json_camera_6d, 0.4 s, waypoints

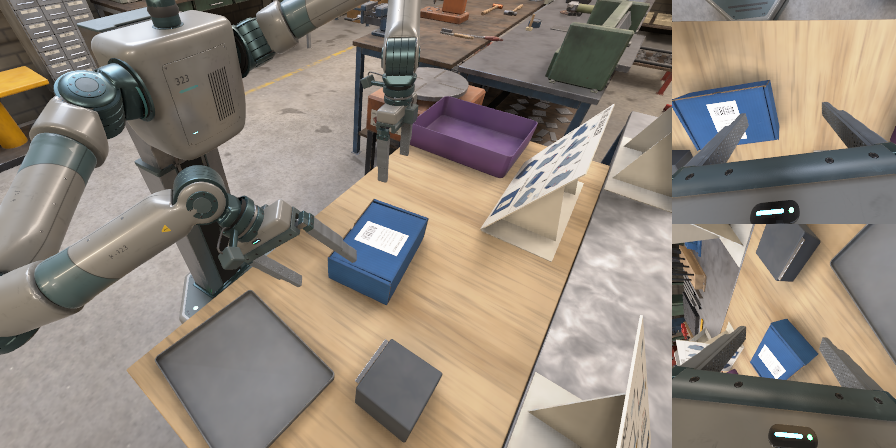R -27 82 639, 65 48 58, -76 41 51, 128. L 152 -159 881, 6 74 67, 51 -60 61, 128. Base. Camera 694, -1 -71 -70
{"right": {"position": [-0.027, 0.082, 0.639], "rotation": [-0.006, 0.774, -0.633, -0.757, 0.410, 0.509], "gripper": 0.128}, "left": {"position": [0.152, -0.159, 0.881], "rotation": [-0.857, -0.304, 0.417, 0.512, -0.601, 0.614], "gripper": 0.128}, "base": [0.000, 0.000, 0.000]}

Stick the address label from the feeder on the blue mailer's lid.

{"right": {"position": [-0.026, 0.081, 0.639], "rotation": [-0.006, 0.773, -0.635, -0.756, 0.411, 0.509], "gripper": 0.128}, "left": {"position": [0.169, -0.192, 0.897], "rotation": [-0.857, -0.306, 0.415, 0.512, -0.604, 0.611], "gripper": 0.128}, "base": [0.000, 0.000, 0.000]}
